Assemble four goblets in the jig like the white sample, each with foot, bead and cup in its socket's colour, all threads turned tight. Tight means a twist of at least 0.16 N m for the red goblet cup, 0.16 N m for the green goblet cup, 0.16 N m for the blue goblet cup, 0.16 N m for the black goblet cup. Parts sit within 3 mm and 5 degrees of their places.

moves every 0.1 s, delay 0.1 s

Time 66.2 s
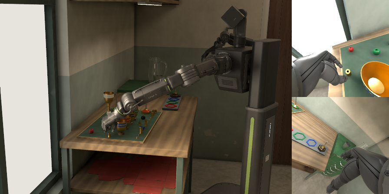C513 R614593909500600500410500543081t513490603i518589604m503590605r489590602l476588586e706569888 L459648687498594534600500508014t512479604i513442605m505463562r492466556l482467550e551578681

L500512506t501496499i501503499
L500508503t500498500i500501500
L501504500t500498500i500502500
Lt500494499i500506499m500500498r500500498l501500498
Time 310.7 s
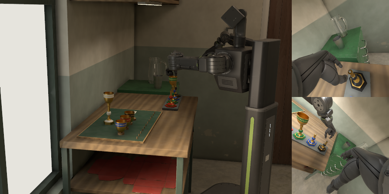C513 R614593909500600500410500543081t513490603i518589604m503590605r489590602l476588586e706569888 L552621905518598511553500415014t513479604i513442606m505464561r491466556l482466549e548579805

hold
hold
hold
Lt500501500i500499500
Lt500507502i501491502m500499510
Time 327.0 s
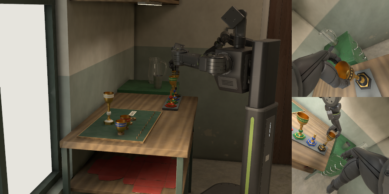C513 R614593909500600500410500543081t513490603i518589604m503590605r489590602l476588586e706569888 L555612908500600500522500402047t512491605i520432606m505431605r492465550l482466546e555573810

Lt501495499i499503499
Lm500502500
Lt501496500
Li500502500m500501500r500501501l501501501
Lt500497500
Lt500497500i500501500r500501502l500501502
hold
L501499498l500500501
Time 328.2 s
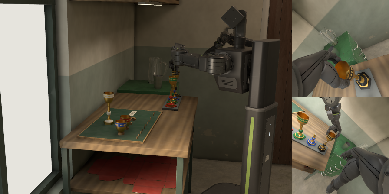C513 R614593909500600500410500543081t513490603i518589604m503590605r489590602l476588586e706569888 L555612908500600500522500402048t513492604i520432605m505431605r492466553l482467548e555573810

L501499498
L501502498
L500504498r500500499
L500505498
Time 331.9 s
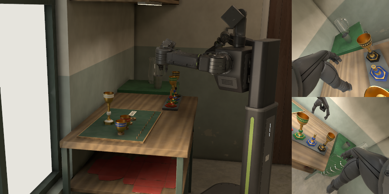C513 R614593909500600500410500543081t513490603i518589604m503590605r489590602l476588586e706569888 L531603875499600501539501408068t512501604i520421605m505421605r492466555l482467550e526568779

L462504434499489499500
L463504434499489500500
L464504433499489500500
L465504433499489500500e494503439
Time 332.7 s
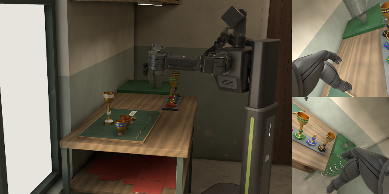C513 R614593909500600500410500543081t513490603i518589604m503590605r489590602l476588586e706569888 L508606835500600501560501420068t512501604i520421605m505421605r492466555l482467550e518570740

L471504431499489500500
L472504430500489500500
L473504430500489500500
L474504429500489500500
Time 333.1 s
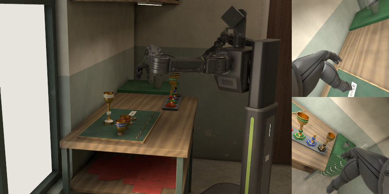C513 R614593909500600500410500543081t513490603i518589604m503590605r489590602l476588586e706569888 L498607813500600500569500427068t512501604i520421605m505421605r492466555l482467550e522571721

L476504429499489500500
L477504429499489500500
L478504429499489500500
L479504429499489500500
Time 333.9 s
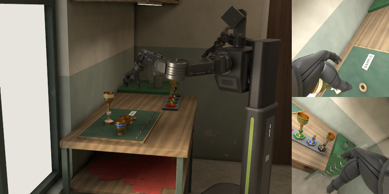C513 R614593909500600500410500543081t513490603i518589604m503590605r489590602l476588586e706569888 L483610769500600500584500446068t512501604i520421605m505421605r492466555l482467550e540573690

Re500499501 L486504428500489500500e533502474
L487506428499489500500e532503477
L488513429499489500500e530504480
L490522431499490500500
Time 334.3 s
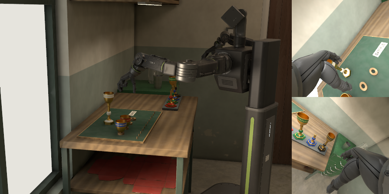C513 R614593909500600500410500543081t513490603i518589604m503590605r489590602l476588586e706569888 L478612746500600501590500456068t512501604i520421605m505421605r492466555l482467550e551573681

L491529433500490500500
L492534435500490500500
L493536437500491500500
L494536439499492500500
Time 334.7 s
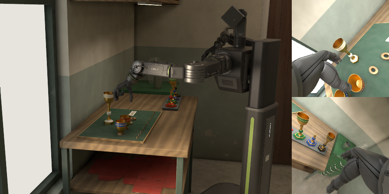C513 R614593909500600500410500543081t513490603i518589604m503590605r489590602l476588586e706569888 L474620725500600501594500466068t512501604i520421605m505421605r492466555l482467550e559574676

L496533445e511503494
Re500500500 L497529452499497501500e508505496
L498523462
L499516471
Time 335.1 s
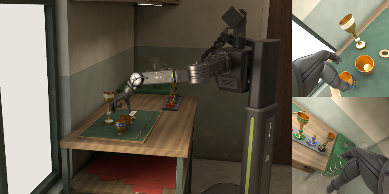C513 R614593909500600500410500543081t513490603i518589604m503590605r489590602l476588586e706569888 L472631707500600500596500473068t512501604i520421605m505421605r492466555l482467550e563574674

L500510482
hold
hold
hold
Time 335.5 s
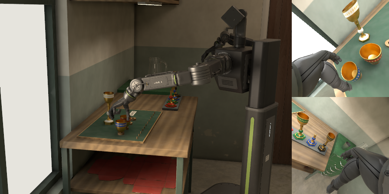C513 R614593909500600500410500543081t513490603i518589604m503590605r489590602l476588586e706569888 L472635699500600500596500473068t512501604i520421605m505421605r492466555l482467550e564575674

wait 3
L501499501
L502499502
hold
hold
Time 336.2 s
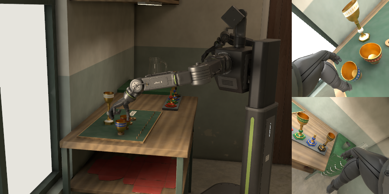C513 R614593909500600500410500543081t513490603i518589604m503590605r489590602l476588586e706569888 L472636699500600500596500473068t512501604i520421605m505421605r492466555l482467550e564575674

L501499500
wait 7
L502504504
L503509508
L503514509
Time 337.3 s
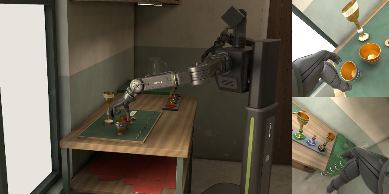C513 R614593909500600500410500543081t513490603i518589604m503590605r489590602l476588586e706569888 L472636700500600500596500473068t512501604i520421605m505421605r492466555l482467550e564575674

L502514507t500499500
L502512504t500494500i500503500m500503500l500500499
L501508501t500498500i500502500m500502500l500501500
Lt500495500i500503500m500503500l500500499
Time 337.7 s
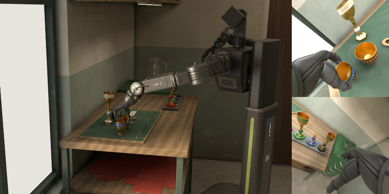C513 R614593909500600500410500543081t513490603i518589604m503590605r489590602l476588586e706569888 L472640702500600500596500473063t512498604i520422605m505422605r492466555l482467550e563575674

Lt500502500i501500500m501500500l500500501
L501500500t500502500i500499500m500499500
Lt500497500i500503500m500503500
Li500505500m500505500
Lt500495500i500505500m500505500
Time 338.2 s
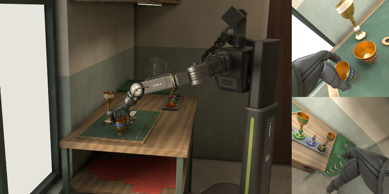C513 R614593909500600500410500543081t513490603i518589604m503590605r489590602l476588586e706569888 L472641702500600500596500473062t512498605i520423605m505423605r492466555l482467551e562575674

Lt500495500i500505500m500505500l500500499
Lt500496500i500502500m500502500
Lt501485499i499507500m500507499r500500498l500500498
Lt501477496i499512499m500511498
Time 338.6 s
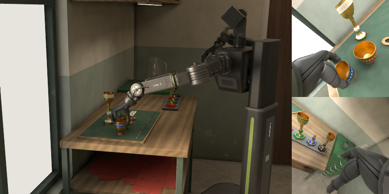C513 R614593909500600500410500543081t513490603i518589604m503590605r489590602l476588586e706569888 L472641702500600500596500473050t513492605i520429605m505429605r492466555l482467550e562575674

Lt501481497i499511499m500509498r500500497l501500498
Lt501484498i499510499m500509499l501500498
Lt501489499i499507500m500506500r500500498
Lt500492500i500505500m500505500r500500498l500500498
Lt500494500i500504500m500503500r500500498
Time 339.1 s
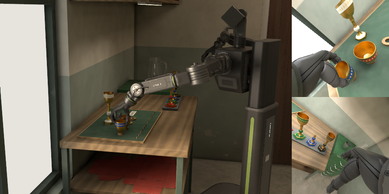C513 R614593909500600500410500543081t513490603i518589604m503590605r489590602l476588586e706569888 L472641702500600500596500473047t513490605i520430605m505431605r492466552l483467547e562575674

Lt500496500l500500498
L501494500t500497500i499503500m500502500r500499499l500499499
L501485500r500499500l500499500
L502472503t500492499i499504500m500503499
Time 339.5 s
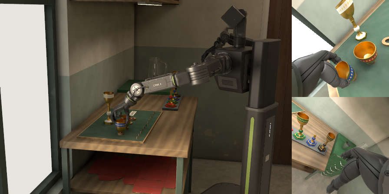C513 R613593909500600500410500543081t513490603i518589604m503590605r489590602l476588586e706569888 L472641702500600500596500473048t512491605i520430605m505431606r492466550l482467545e562575674

L502459508t501488499i500506500m500505499r499499499l500499500
L503450519500501500500l500499499
L504446531500503500500t501490499r500499498l500499498e498498500
L506451545500506500500t500492499i499504499m500504499e493500503
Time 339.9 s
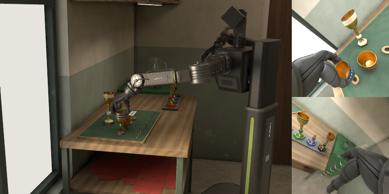C513 R614593909500600500410500543081t513490603i518589604m503590605r489590602l476588586e706569888 L473629706500600500596500473047t513490605i520431606m505431605r491465549l482465545e564574674

L507462556500509500500t500493499m500503499e487501506
L509473564500512500500t500494500i499503500m500502500l500501501e481501509
L511480569501514500500t500495500i500502500m500501500r500500502
L513484572501515500500t500496500r500501502l501501502
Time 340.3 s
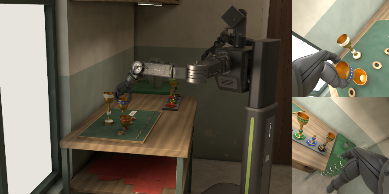C513 R614593909500600500410500543081t513490603i518589604m503590605r489590602l476588586e706569888 L474618720500600499594500465048t512491604i520430605m505431605r492464548l482465544e561574675

L514486573501516500500r500501502
L515487572500516500500t501495500i500503500m500502500
L516487572500515500500
L518486572500515500500t500494500
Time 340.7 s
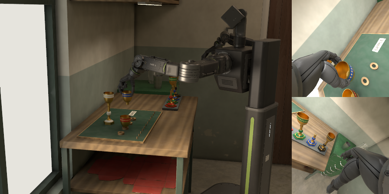C513 R614593909500600500410500543081t513490603i518589604m503590605r489590602l476588586e706569888 L479613746500600500586500448048t513491605i520430605m505430605r492465550l482466546e553573680

L519486572501515500500t500492499i499504500m500504499
L521486571501516500500i499505500r499499499l500500499
L522487571501516500500l500499499
L523487570501516500500t500494500i500504500m500503500
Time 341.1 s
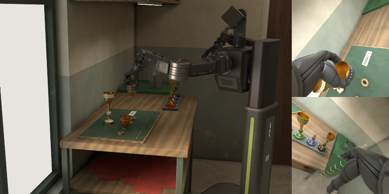C513 R614593909500600500410500543081t513490603i518589604m503590605r489590602l476588586e706569888 L484609769500600500576500435048t513491604i520430605m505431605r492465550l482466545e542573688

L524487570500515500500i500503500m500502500
L526487569500515500500t500495500l500500501e469496544
L527486569500515500500r500501501l500501501e470493548
L529486568501515500500
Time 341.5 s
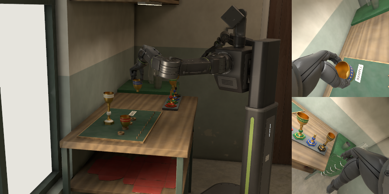C513 R614593909500600500410500543081t513490603i518589604m503590605r489590602l476588586e706569888 L492605791500600499564500423048t513491605i520430606m505431605r491465549l482465545e531572701

L530486567501515500500
L531486567501515500500
L532487566501516500500
L533487566500516500500
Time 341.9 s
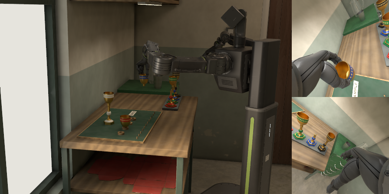C513 R614593909500600500410500543081t513490603i518589604m503590605r489590602l476588586e706569888 L501601813500600500550500414048t513491605i520430606m505431605r491466550l482466546e523570717

L535487565500516500500e488491560
L536486564501515500500e492489561
L538486563501515500500e496490561
L538486563501515500500e500491562
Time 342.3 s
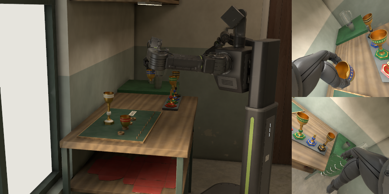C513 R614593909500600500410500543081t513490603i518589604m503590605r489590602l476588586e706569888 L511597831500600499536499407048t513491605i520430606m505431605r491466550l482466546e519568736

L540487562501515500500e504492563
L540487562501515500500e508493562
L541486561501515500500e513491563
L542489559501515500500
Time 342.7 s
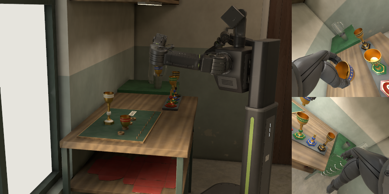C513 R614593909500600500410500543081t513490603i518589604m503590605r489590602l476588586e706569888 L524593854500600499518499402048t513491605i520430606m505431605r491466550l482466546e519565756

L543493558501515501500
L542505554501514501500
L539520549501511501500
L533534540501507500500
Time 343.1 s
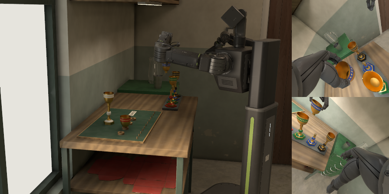C513 R614593909500600500410500543081t513490603i518589604m503590605r489590602l476588586e706569888 L538592873500600499502499400048t513491605i520430606m505431605r491466550l482466546e525563775

L525541531e515519530
L518540521e511518521
L512533514e508515514
L508524508e505511508
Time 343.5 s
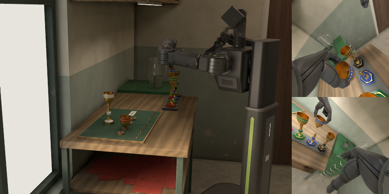C513 R614593909500600500410500543081t513490603i518589604m503590605r489590602l476588586e706569888 L546604883500600499498499400048t513491605i520430606m505431605r491466550l482466546e531568786

hold
hold
hold
L500500498
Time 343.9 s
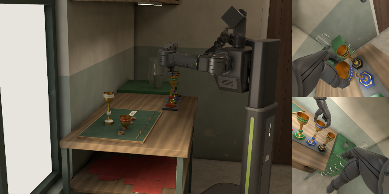C513 R614593909500600500410500543081t513490603i518589604m503590605r489590602l476588586e706569888 L548609885500600500498500400048t513491605i520430606m505431605r491466550l482466546e532571788

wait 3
L500499498
L499499497
hold
hold
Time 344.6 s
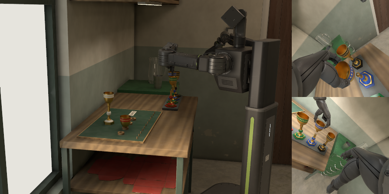C513 R614593909500600500410500543081t513490603i518589604m503590605r489590602l476588586e706569888 L547609885500600500498500400048t513491605i520430606m505431605r491466550l482466546e532571788

hold
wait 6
L507500499
L513501499
L514502499
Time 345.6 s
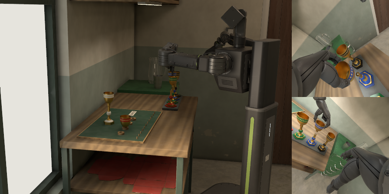C513 R614593909500600500410500543081t513490603i518589604m503590605r489590602l476588586e706569888 L548609885500600500498500400048t513491605i520430606m505431605r491466550l482466546e532571788

L510502499
L505503499
L502503499
L501503499
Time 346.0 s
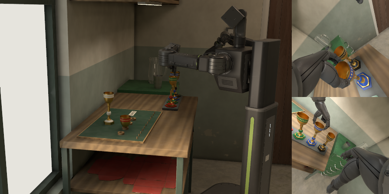C513 R614593909500600500410500543081t513490603i518589604m503590605r489590602l476588586e706569888 L551610885500600500498500400048t513491605i520430606m505431605r491466550l482466546e532571789

L501504498
L500504498
L500505498
hold
